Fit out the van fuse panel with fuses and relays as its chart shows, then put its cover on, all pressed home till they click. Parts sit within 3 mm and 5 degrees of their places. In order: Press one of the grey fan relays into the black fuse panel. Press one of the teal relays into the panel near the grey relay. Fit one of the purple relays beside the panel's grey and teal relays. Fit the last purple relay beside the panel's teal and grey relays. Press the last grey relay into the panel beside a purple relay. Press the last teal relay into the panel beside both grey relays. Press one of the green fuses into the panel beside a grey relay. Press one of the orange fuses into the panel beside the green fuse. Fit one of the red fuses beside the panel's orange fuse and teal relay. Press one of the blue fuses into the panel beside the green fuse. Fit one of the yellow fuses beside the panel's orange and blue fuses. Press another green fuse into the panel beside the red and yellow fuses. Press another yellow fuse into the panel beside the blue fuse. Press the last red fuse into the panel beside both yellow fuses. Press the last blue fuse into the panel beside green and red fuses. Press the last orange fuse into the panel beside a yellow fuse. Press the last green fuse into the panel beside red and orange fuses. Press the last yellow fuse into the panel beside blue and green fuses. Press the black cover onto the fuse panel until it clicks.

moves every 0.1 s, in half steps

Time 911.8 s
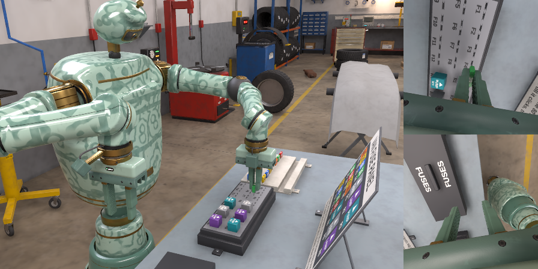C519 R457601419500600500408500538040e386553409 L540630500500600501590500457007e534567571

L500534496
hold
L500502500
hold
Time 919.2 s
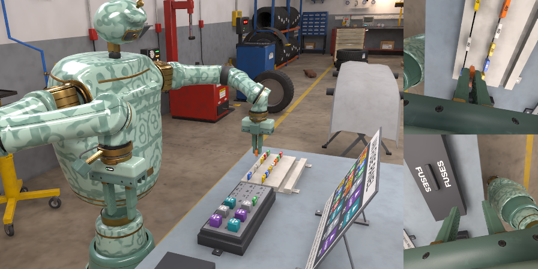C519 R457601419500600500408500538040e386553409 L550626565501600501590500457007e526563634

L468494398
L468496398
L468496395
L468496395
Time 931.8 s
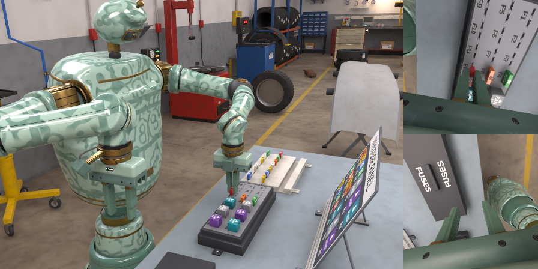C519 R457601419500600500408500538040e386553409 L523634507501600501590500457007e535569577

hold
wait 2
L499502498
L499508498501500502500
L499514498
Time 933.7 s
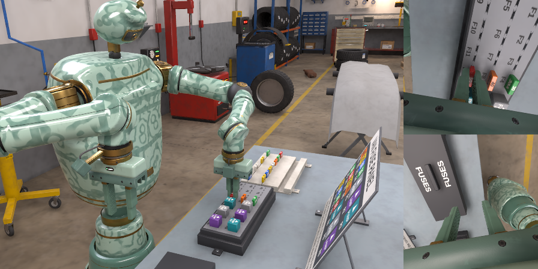C519 R458601419500600500408500538040e386553409 L523639507500600501590500457012e534573576

hold
hold
hold
L502486504
L503460505
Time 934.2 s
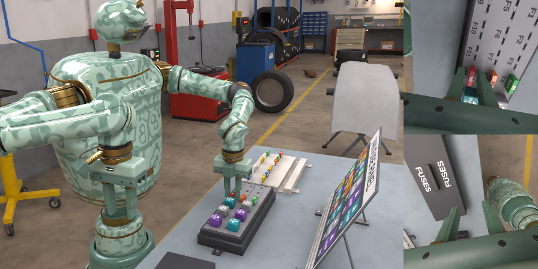C519 R457601419500600500408500538040e386553409 L523638507500600501590500457022e534572577

L509446522
L518450549
L528466575
L535486594
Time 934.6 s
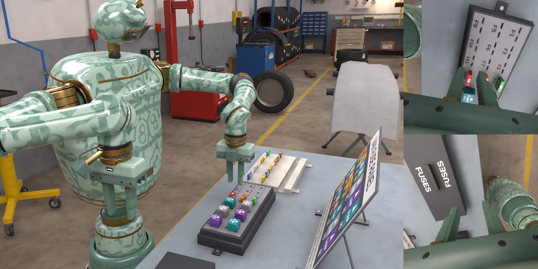C519 R457601419500600500408500538040e386553409 L527629516501600501590500457022e537565586

L537502602
L538508604
L539510606
L539510606
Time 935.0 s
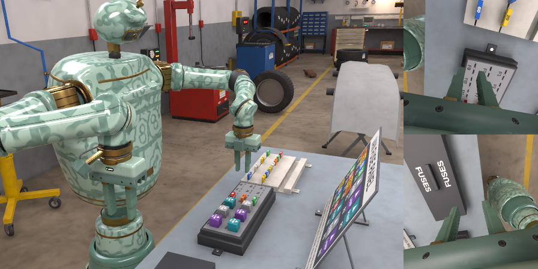C519 R457601419500600500408500538040e386553409 L535629537500600501590500457022e536565608

L536516600
L535522594
L528534575
L516542546
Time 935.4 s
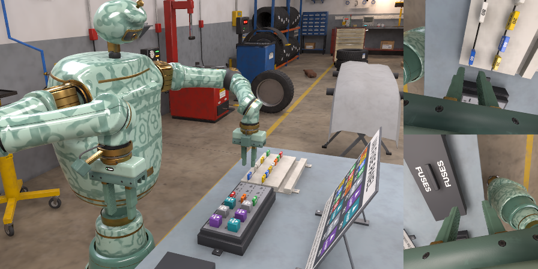C519 R457601420500600500408500538040e386553409 L542634556500600501590501457022e530567626

L506538522
hold
L501504502
hold
hold
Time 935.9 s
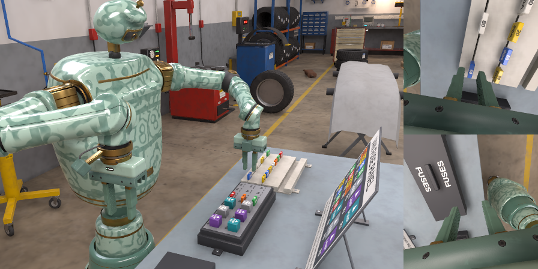C519 R457601419500600500408500538040e386553409 L543639559500600501590501457022e529569627

L499512498499500498500
L499524498
L500528500
L500526500
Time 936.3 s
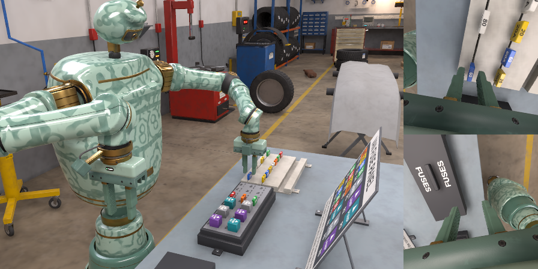C519 R457601419500600500408500538040e386553409 L543643559501600501590500457022e528571627

L500518500
L500512500
hold
hold
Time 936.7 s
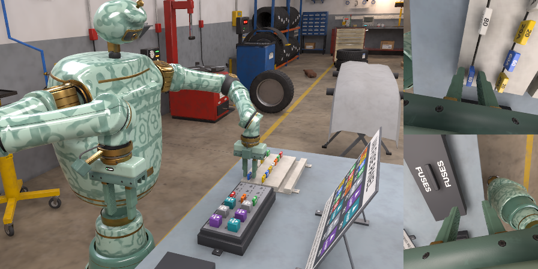C519 R457601419500600500408500538040e386553409 L543646559501600501590500457022e528573626

hold
L500498500498500501478
hold
hold
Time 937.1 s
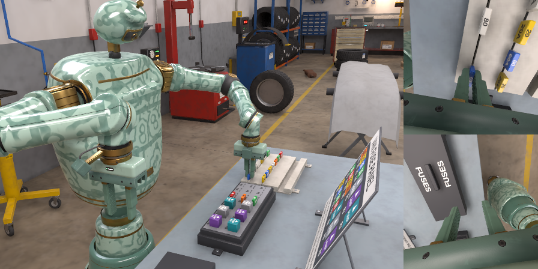C519 R457601419500600500408500538040e386553409 L543646559500600501590500457007e528573627

hold
L498486501
L498462501
L499440494
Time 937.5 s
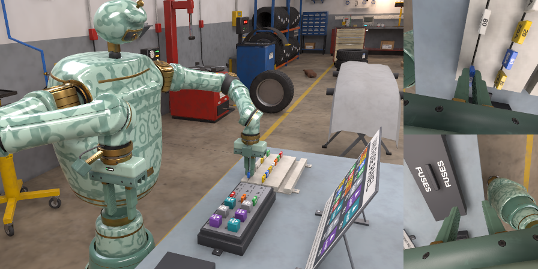C519 R458601419500600500408500538040e386553409 L543643559500600500590500457007e528571627

L500430487502500499500
L499430467
L499440445
L501456421
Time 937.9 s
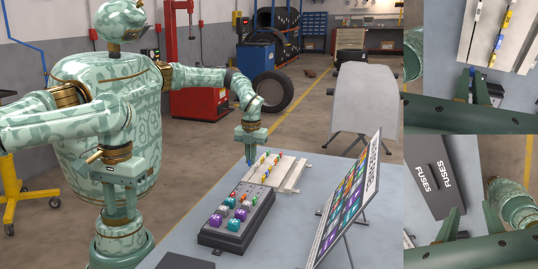C519 R457601420500600500408500538040e386553409 L543629552501600501590499457007e532565622

L501474406
L501484397
L500490395
L499492394
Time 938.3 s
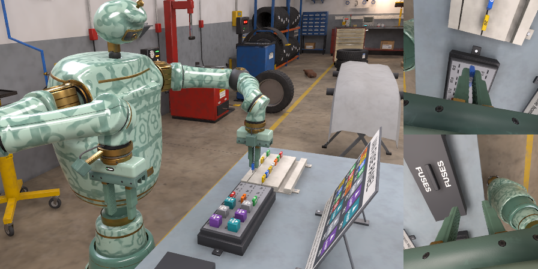C519 R458601419500600500408500538040e386553409 L543625531500600502590500457007e537563602

L500496395
L501508402
L501526415
L500540442
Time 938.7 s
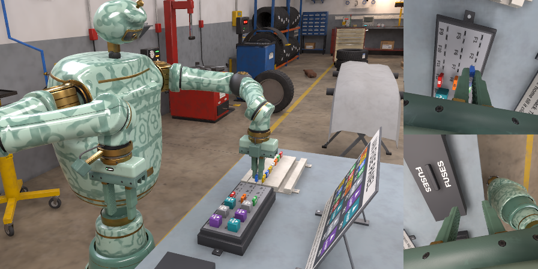C519 R457601419500600500408500538040e386553409 L544627511500600502590501457007e536565582

L501548470
L500540491
L500520500
hold
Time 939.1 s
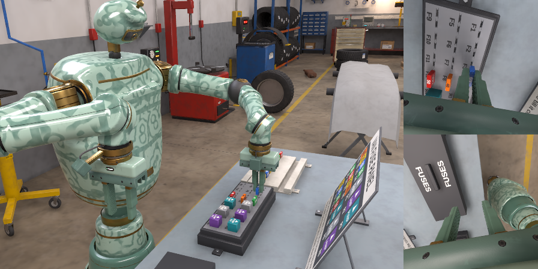C519 R458601419500600500408500538040e386553409 L544634507501600501590500457007e535570578

hold
hold
L498506501
L498514501
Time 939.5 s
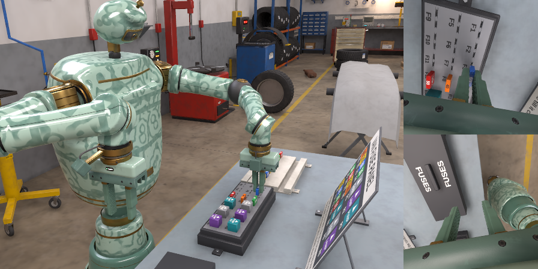C519 R457601419500600500408500538040e386553409 L544635507501600501590500457007e535570578

L498518501
L498516501
L500518500
L498522501
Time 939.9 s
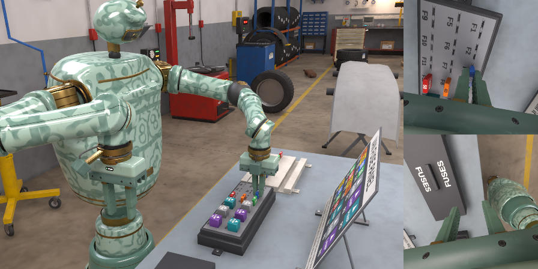C519 R457601420500600500408500538040e386553409 L544638507501600501590499457007e534572578

L498524501
L498528501
hold
L498514501
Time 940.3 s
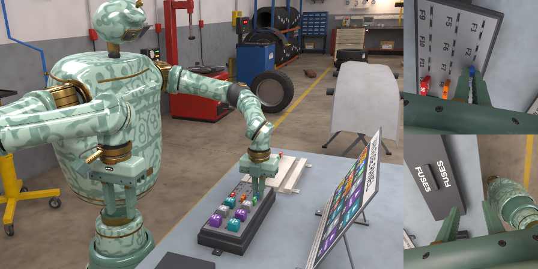C519 R457601420500600500408500538040e386553409 L544639507501600501590499457007e534573577

L498508501
L498500501
L498498501
hold
hold
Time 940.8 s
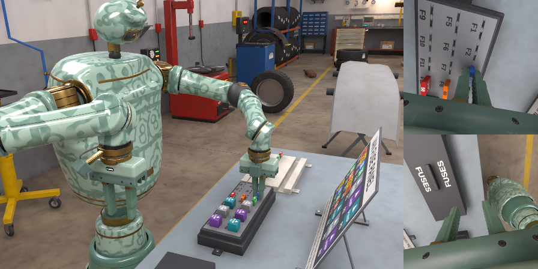C519 R457601419500600500408500538040e386553409 L544639507501600501590499457007e534573578

hold
L498498501500500500515
hold
hold
hold
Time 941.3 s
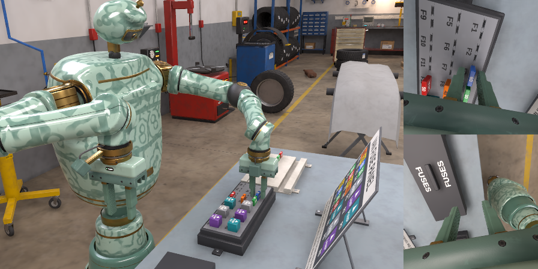C519 R457601419500600500408500538040e386553409 L543639507501600501590499457022e534573578

L501496502
L502472504
L504448513
L511444541
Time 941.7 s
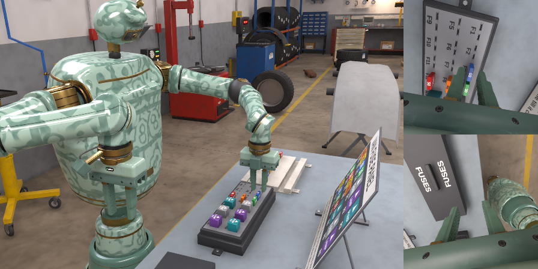C519 R457601419500600500408500538040e386553409 L544632509501600501590499457022e535570579

L518460573
L524482598
L527498609
L529510613
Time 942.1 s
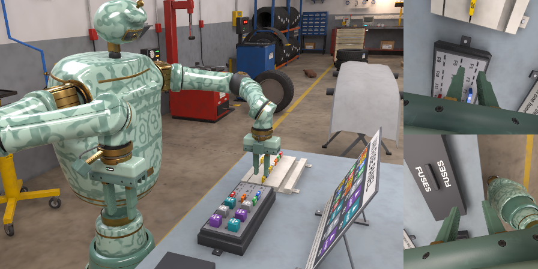C519 R458601419500600500408500538040e386553409 L549629529501600500590499457022e537567597

L531512612501500502500
L528520607
L524528595
L516540568
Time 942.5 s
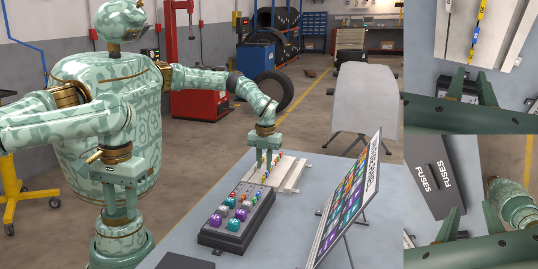C519 R457601420500600500408500538040e386553409 L555634550501600500590500457022e533568616

L508544539
L503532516
hold
hold
hold
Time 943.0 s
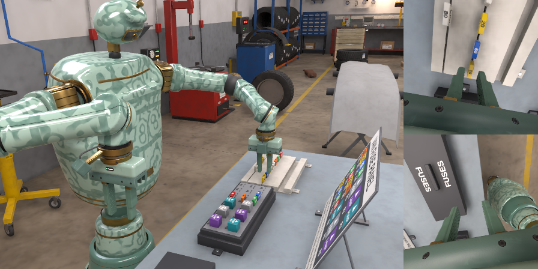C519 R457601419500600500408500538040e386553409 L555639553500600501590500457022e532571620

hold
hold
L499500498
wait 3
L498512501
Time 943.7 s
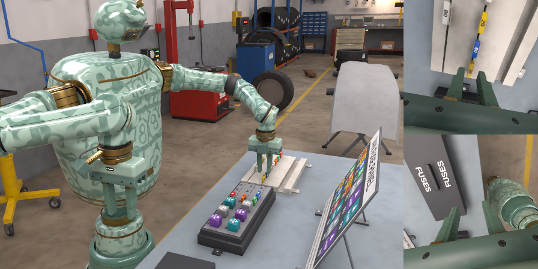C519 R457601419500600500408500538040e386553409 L555639553500600501590500457022e532571619

L498524501
L498530501
L498526501
L500518500
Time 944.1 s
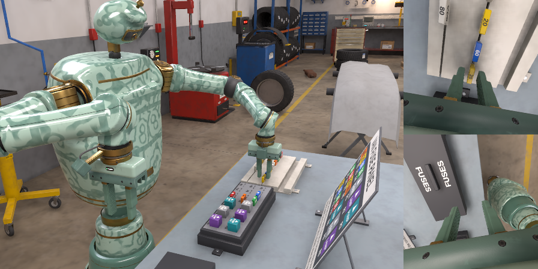C519 R458601419500600500408500538040e386553409 L555645553500600501590500457022e531574619

L500512500
hold
hold
hold
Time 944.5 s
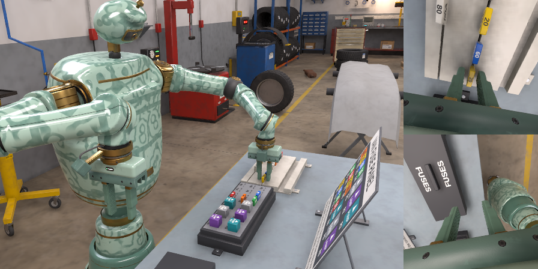C519 R457601419500600500408500538040e386553409 L555646553500600501590500457022e531575618

L498498501500500500478
hold
hold
hold
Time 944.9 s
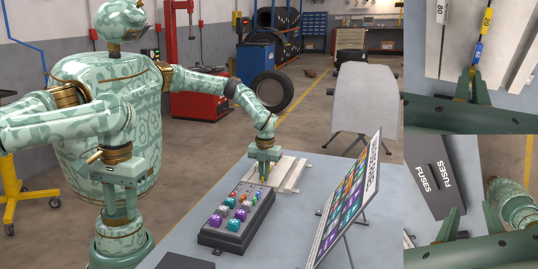C519 R457601419500600500408500538040e386553409 L555646553500600501590500457007e531575618

L500484500
L500458500
L497436495
L489424483
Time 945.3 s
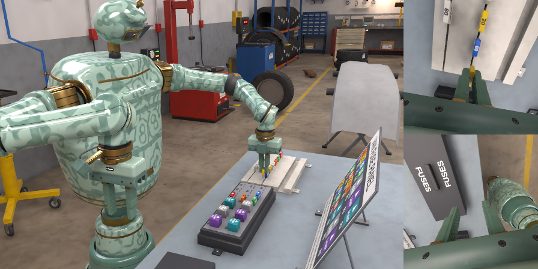C519 R457601420500600500408500538040e386553409 L555637552501600501590500457007e532571619

L481428462
L470442439
L460458419
L453476405
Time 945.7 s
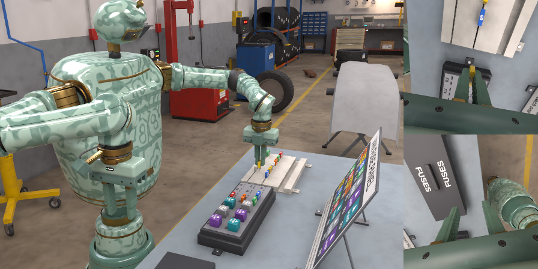C519 R457601419500600500408500538040e386553409 L548626538501600501590500457007e535565611

L451486400
L450492398
L452502403
L458520416
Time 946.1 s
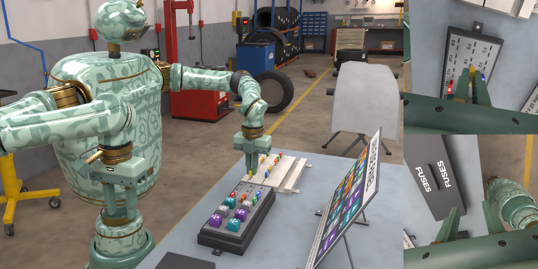C519 R457601419500600500408500538040e386553409 L539625518500600502590500457007e537564591

L468538440
L482548469
L495542489
L499522498
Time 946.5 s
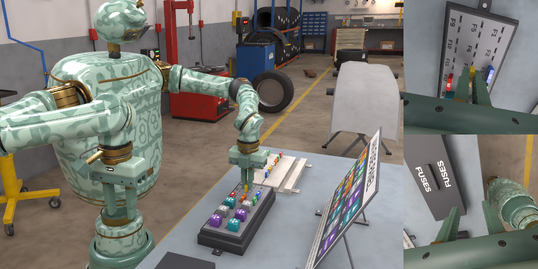C519 R458601419500600500408500538040e386553409 L535634511500600501590500457007e536570582

hold
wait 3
L501500502
hold
L499500503
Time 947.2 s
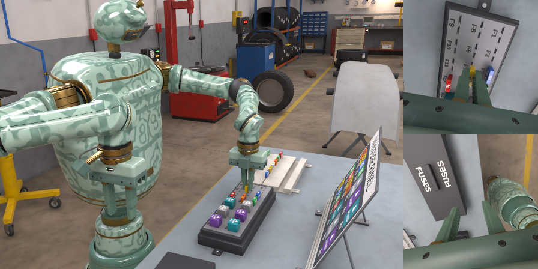C519 R457601419500600500408500538040e386553409 L535634511501600501590500457007e536570582

hold
hold
hold
L499504498
L501510497
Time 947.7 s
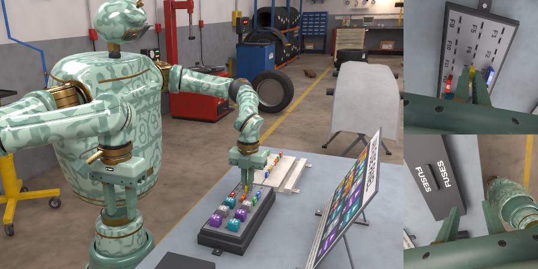C519 R457601419500600500408500538040e386553409 L535635511500600501590500457007e536570582

L499516498
L499518498
L500518500
L500520500
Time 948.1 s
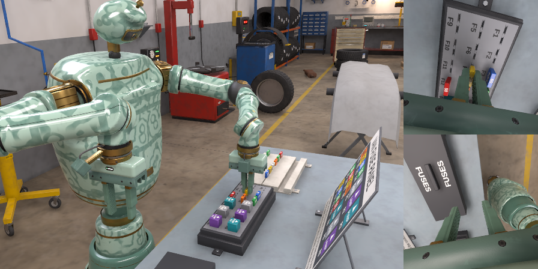C519 R457601420500600500408500538040e386553409 L535638511501600501590500457007e535572582

L500524500
L500526500
hold
L500514500
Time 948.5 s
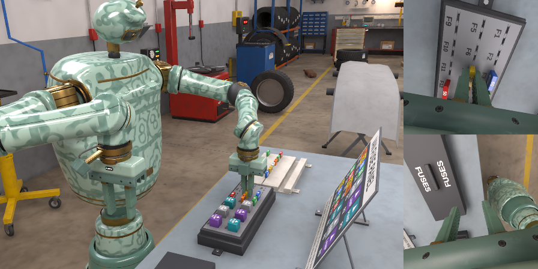C519 R457601420500600500408500538040e386553409 L535639511501600501590500457007e535573582

L500506500
L500498500
hold
hold
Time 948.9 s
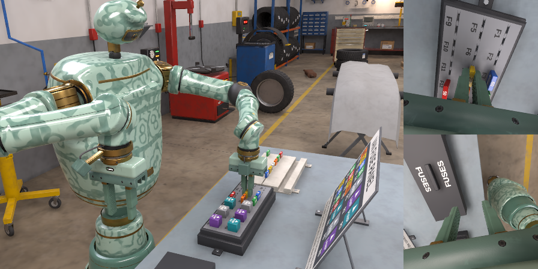C519 R458601419500600500408500538040e386553409 L535639511500600501590500457007e535573582

hold
L500498500
L500498500500500500515
hold
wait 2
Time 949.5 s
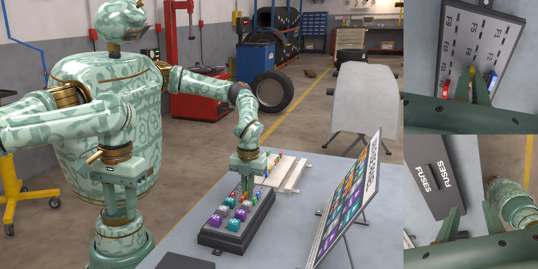C519 R457601419500600500408500538040e386553409 L535639511500600501590500457018e535573582

hold
hold
L499494503
L500474504
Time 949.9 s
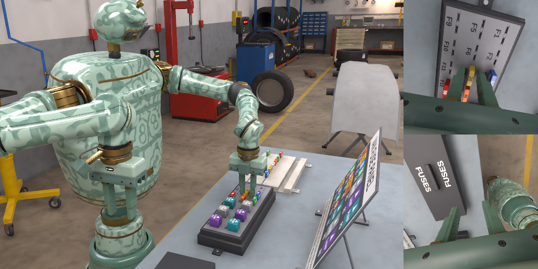C519 R457601419500600500408500538040e386553409 L535638511500600501590500457022e535573582

L504452509
L515446531
L525454555
L536472578
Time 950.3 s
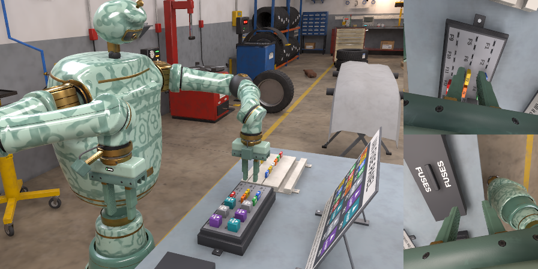C519 R457601419500600500408500538040e386553409 L539628519501600501590500457022e537567588

L541488589
L545500596
L546504598
L546504598
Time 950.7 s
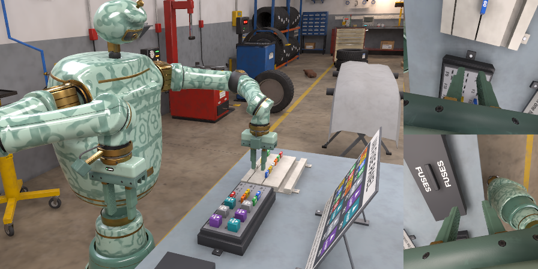C519 R457601419500600500408500538040e386553409 L549628539500600501590500457022e536566607

L546506598
L546506598
L545506596
L546504598
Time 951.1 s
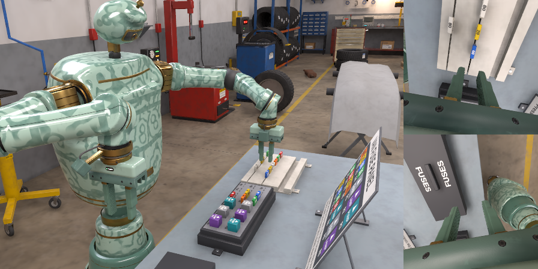C519 R457601419500600500408500538040e386553409 L558630559500600501590500457022e531566623

L547506600
L546504598
L546506598
L546504598
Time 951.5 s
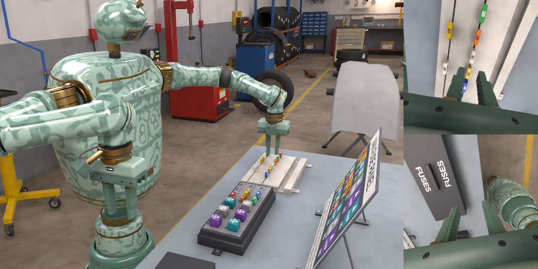C519 R457601419500600500408500538040e386553409 L568631579500600501590500457022e525566635

L544506594
L542516591
L539524579
L527536554
